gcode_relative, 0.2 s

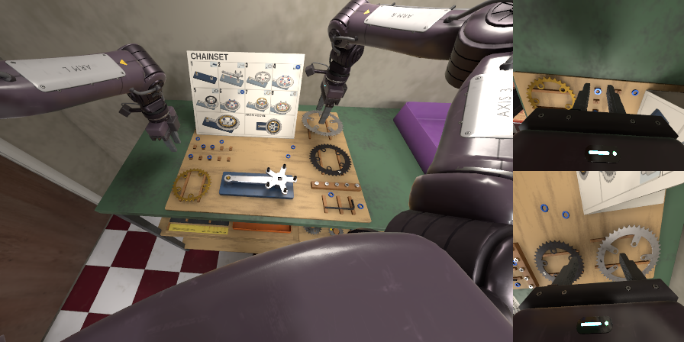R 561 -439 972, -1 6 -100, 90 -43 -3, 76. L 621 110 934, 0 0 -100, 92 -39 0, 30. Base. Camera 124 -26 1387, 53 -19 -83, -33 -94 0

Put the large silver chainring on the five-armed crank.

T1 G91 G1 X17.0 Y-29.8 Z-13.6 A0.3 B-0.2 C-0.5 S76.0
T2 G91 G1 X0.4 Y0.0 Z-0.2
